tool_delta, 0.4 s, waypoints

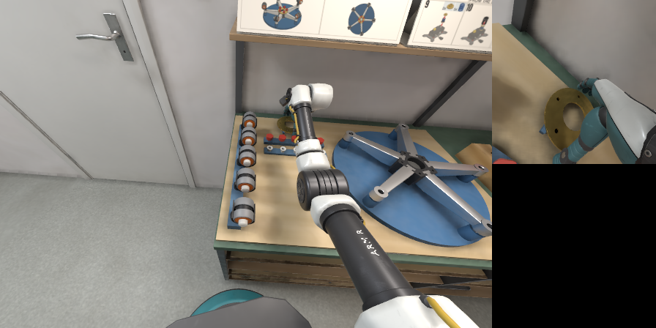R 217 458 625, 0 100 3, -10 -3 99, 96, tips 16 -24 116, 21 118 117, 4 118 118, -12 119 114, -28 116 94. Base. Head -13 35. Camera 485, 4 76 65, 100 -5 0

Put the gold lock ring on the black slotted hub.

R500499505500500499500t499501501i500498501m500498501r500498501l500498502 B500500500
